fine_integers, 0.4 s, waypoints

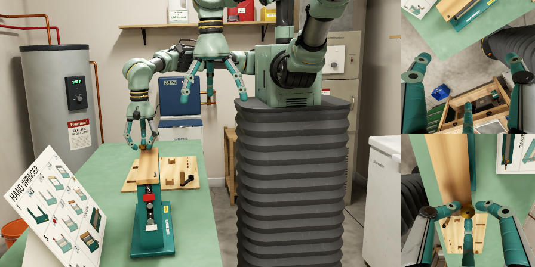R 533 132 235, 0 0 -100, 86 -51 0, 34, tips 0 -25 147, 22 13 147, -22 13 147. L 317 413 426, 0 0 -100, 0 -100 0, 142, tips 0 82 147, 71 -41 147, -71 -41 147. Base. Camera 391 1332 539, -4 -97 -22, -100 5 -3
53265,13153,23496,-27276,-15488,-7,3411,0,-2491,14690,2153,1274,14659,-2160,1304,14651,31726,41292,42579,31391,20,-31,14210,0,8199,14658,7109,-4104,14653,-7109,-4104,14653,0,0,0

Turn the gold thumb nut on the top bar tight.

53177,13118,23548,-18346,-25439,78,1008,0,-1788,14691,1479,873,14654,-1485,851,14659,31736,41292,42588,31401,22,-10,14210,0,8201,14657,7109,-4104,14653,-7110,-4104,14653,-3,50,-2
